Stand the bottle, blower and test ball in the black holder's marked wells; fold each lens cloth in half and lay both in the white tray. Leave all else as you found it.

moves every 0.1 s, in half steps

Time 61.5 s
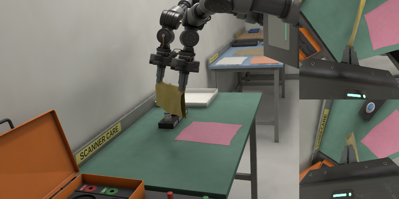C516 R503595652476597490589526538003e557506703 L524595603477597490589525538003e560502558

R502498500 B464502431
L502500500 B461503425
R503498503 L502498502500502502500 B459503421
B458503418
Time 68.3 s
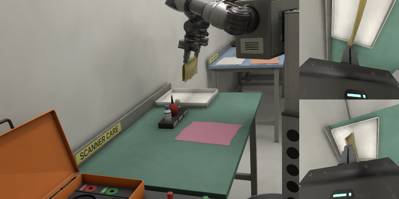C516 R566595814477597511588526460003e641506809 L544595765477597510588525460003e535503709

hold
hold
hold
hold
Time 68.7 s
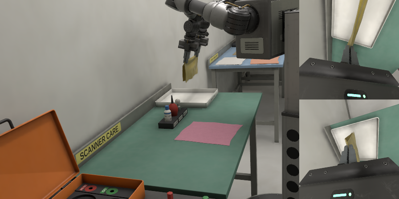C516 R566595814477597511588526460003e641506809 L544595765477597510588525460003e535503709

hold
hold
hold
hold
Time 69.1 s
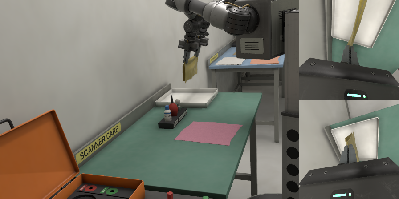C516 R566595814477597511588526460003e641506809 L544595765477597510588525460003e535503709

hold
hold
hold
hold
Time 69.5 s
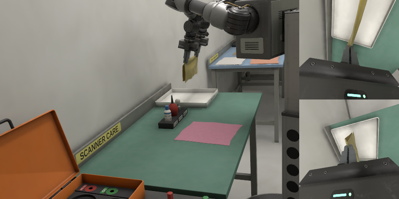C516 R566595814477597511588526460003e641506809 L544595765477597510588525460003e535503709

hold
R498500500 L498500500
R489506504502500502500 L489506504502500502500
R474514509503500507500 L476514509503500507500
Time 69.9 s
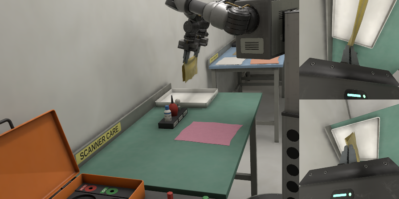C516 R565595814476596511588527460003e640507809 L543595766476596511588526460003e534503709

R451526516506498511500 L453526516504498511500
R431536524507498516500 L434536522507498516500
R414546530508498520500 L416544529510498521500
R402552534509498523500 L405550530511498523500
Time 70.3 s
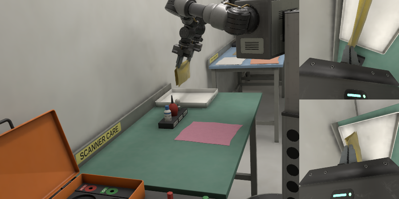C516 R552603819466593514585537463003e634514807 L530603770466593515585537463003e534508711

R401552533511498523500 L403552532511498523500
R400550535513500525500 L403552532511498525500e492562508
R401550533511500525500 L405550530511498525500e494566509
R402550534511498525500 L407550531511498525500e493574505
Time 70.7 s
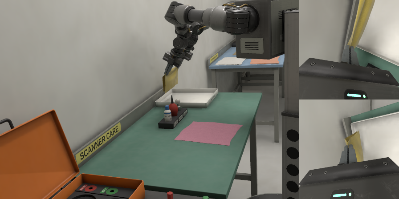C516 R535612825454587520579550466003e624528802 L514612776453586519580550466003e532520712

R409552531511498523500 L414552528509500523500e493578503
R423554526510498519500 L425554523508500518500
R449560516507500514500 L452558514507498514500e498572500
R478562505 L478562505
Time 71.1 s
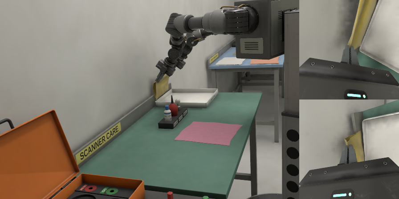C516 R519624830443579524573561470003e614545790 L499624781443579523573562470003e532534713

R509564498502500502500 L510566494502500502500
R527564490498500498500 L529564488498500498500
R542560485497500493500 L545560483495500493500
R549556482496500491500 L549556480496500489500
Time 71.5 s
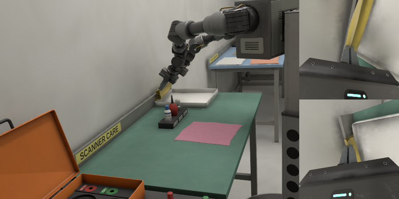C516 R525636828445580523574560470003e615553789 L504636778445580522574560469003e534544713

R554550479496500489500 L552550479496500489500
R556550478495500487500 L555548475495500487500
R557548476495500487500e520500523 L557546476494500489500
R556548478494500489500e522504521 L556546478494500489500
